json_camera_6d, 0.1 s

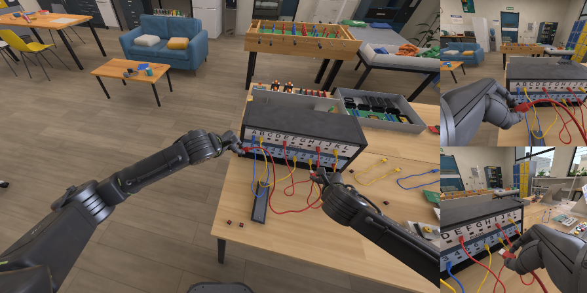R 327 104 595, -25 3 97, 93 -28 25, 3, tips 13 28 104, 13 51 105, 6 37 52, -9 36 47, -18 35 43. L 71 9 574, 67 48 57, 3 74 -67, 3, tips 14 -27 104, 14 -49 105, 6 -38 53, -8 -35 47, -18 -35 43. Base. Head 0 48. Camera 743, 0 -67 -75
{"right": {"position": [0.327, 0.104, 0.595], "rotation": [-0.275, -0.961, -0.036, 0.929, -0.275, 0.247], "gripper": 0.003, "thumb": [0.013, 0.028, 0.104], "index": [0.013, 0.051, 0.105], "middle": [0.006, 0.037, 0.052], "ring": [-0.009, 0.036, 0.047], "little": [-0.018, 0.035, 0.043]}, "left": {"position": [0.071, 0.009, 0.574], "rotation": [0.742, -0.465, -0.483, 0.032, 0.744, -0.667], "gripper": 0.003, "thumb": [0.014, -0.027, 0.104], "index": [0.014, -0.049, 0.105], "middle": [0.006, -0.038, 0.053], "ring": [-0.008, -0.035, 0.047], "little": [-0.018, -0.035, 0.043]}, "base": [0.000, 0.000, 0.000], "head": [0.000, 0.839]}

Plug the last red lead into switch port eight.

{"right": {"position": [0.330, 0.104, 0.597], "rotation": [-0.273, -0.961, -0.037, 0.929, -0.273, 0.250], "gripper": 0.000, "thumb": [0.014, 0.039, 0.100], "index": [0.015, 0.040, 0.101], "middle": [0.006, 0.037, 0.052], "ring": [-0.009, 0.036, 0.047], "little": [-0.018, 0.035, 0.043]}, "left": {"position": [0.074, 0.009, 0.575], "rotation": [0.745, -0.464, -0.480, 0.033, 0.744, -0.668], "gripper": 0.000, "thumb": [0.016, -0.042, 0.099], "index": [0.016, -0.034, 0.099], "middle": [0.006, -0.038, 0.053], "ring": [-0.009, -0.035, 0.047], "little": [-0.018, -0.035, 0.043]}, "base": [0.000, 0.000, 0.000], "head": [-0.001, 0.839]}
